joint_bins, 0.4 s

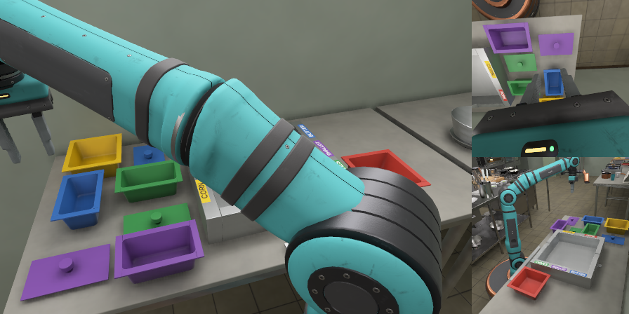R joints -44 -2 78 0 104 35, 457 383 304, 0 0 -100, -15 99 0, 40. Camera -59 189 585, 79 -25 -57, -31 -95 -1

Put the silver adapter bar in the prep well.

158 98 166 129 120 50 92
